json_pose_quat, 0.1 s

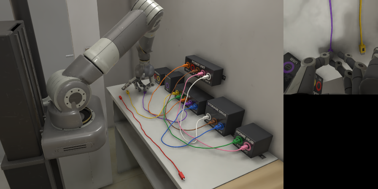R 454 491 29, 5 13 -99, -92 40 1, 10, tips 0 -1 170, 30 126 155, 0 32 178, -30 4 174. Camera 123 -699 648, 22 85 -47, 97 -25 0
{"arm": {"position": [0.454, 0.491, 0.029], "rotation": [0.057, -0.546, 0.835, 0.040], "gripper": 0.010, "thumb": [0.000, -0.001, 0.170], "index": [0.030, 0.126, 0.155], "middle": [0.000, 0.032, 0.178], "ring": [-0.030, 0.004, 0.174]}}

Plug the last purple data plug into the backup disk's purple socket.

{"arm": {"position": [0.455, 0.491, 0.025], "rotation": [0.055, -0.546, 0.835, 0.036], "gripper": 0.023, "thumb": [0.000, -0.015, 0.177], "index": [0.030, 0.127, 0.156], "ring": [-0.030, 0.003, 0.174]}}
